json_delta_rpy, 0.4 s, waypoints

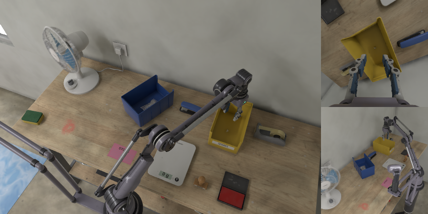R 522 -300 189, 0 1 -100, 47 88 0, 45. Camera -204 -298 1156, 53 26 -81, 39 -92 -3

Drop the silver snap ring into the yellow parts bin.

{"arm": {"position": {"x": -4.2, "y": 2.2, "z": 11.6}, "rotation": {"roll": -0.3, "pitch": -0.1, "yaw": 0.1}}}
